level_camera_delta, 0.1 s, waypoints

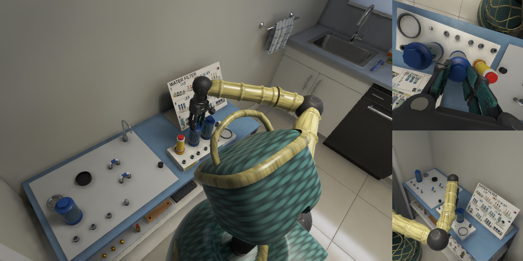R 91 794 781, 0 100 0, -75 0 -66, 36. Camera 986, 8 73 67, 99 -11 0

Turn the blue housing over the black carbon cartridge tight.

R499500498499593500487
